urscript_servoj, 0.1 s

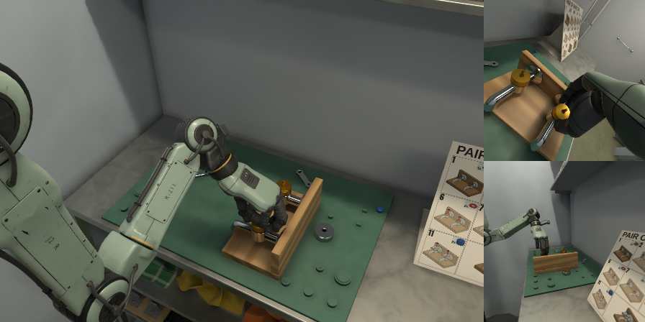R joints -7 0 119 -38 -106 63, 492 -67 115, 0 -1 -100, 32 -95 1, 36, tips 19 28 149, 31 83 149, 8 83 150, -14 51 67. Torso joints 755. Base. Camera 7 -443 841, 56 49 -66, 64 -77 -3
servoj([-0.1246, 0.0019, 2.0722, -0.6654, -1.8495, 1.1031])
rq_move(175)
set_thumb([0.019, 0.028, 0.149])
set_index([0.031, 0.083, 0.149])
set_middle([0.008, 0.083, 0.150])
set_ring([-0.014, 0.051, 0.067])
set_torso([0.755])
set_base([0.000, 0.000, 0.0000])

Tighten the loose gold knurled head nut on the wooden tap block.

servoj([-0.1258, 0.0057, 2.0691, -0.6673, -1.8569, 1.1046])
rq_move(173)
set_thumb([0.020, 0.028, 0.149])
set_index([0.031, 0.084, 0.149])
set_middle([0.008, 0.084, 0.149])
set_ring([-0.013, 0.051, 0.067])
set_base([0.000, 0.000, -0.0001])
